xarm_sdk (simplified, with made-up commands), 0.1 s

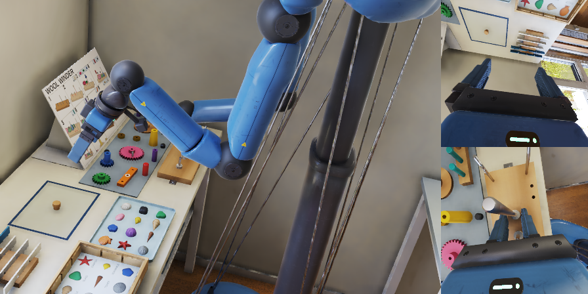R 349 -341 53, 0 -53 -85, -100 0 0, 30. L 482 285 356, 43 0 -90, 0 100 0, 94. Base. Camera 31 1371 1071, 10 -86 -50, -97 -20 15
right.set_servo_cartesian([348.6, -341.2, 52.8, -179.8, -32.2, -90.1])
right.set_gripper_position(268)
left.set_servo_cartesian([482.5, 284.8, 356.2, 179.9, 25.2, 179.9])
left.set_gripper_position(850)
base.move(0.0, 0.0, 0.0)

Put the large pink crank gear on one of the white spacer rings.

right.set_servo_cartesian([350.9, -319.9, 80.8, -179.5, -31.4, -90.2])
left.set_servo_cartesian([482.2, 285.0, 356.3, 180.0, 25.2, 179.9])
